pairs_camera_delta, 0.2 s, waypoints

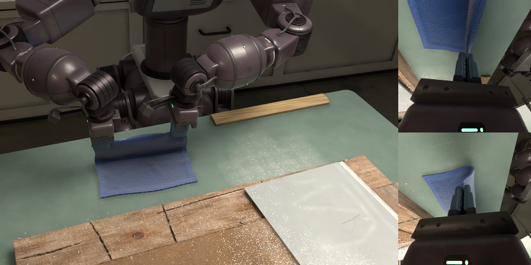R -241 25 1202, -10 68 73, -29 -72 63, 4. L -53 -5 1259, -17 72 67, -27 -69 68, 4. Camera 1546, 5 -80 -59

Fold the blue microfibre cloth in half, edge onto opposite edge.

R: position x=+10 y=+33 z=-18 rotation rx=+4.3 ry=-1.0 rz=+0.9 grip=-4 | L: position x=+10 y=+30 z=-16 rotation rx=+3.3 ry=-2.0 rz=+3.0 grip=-4
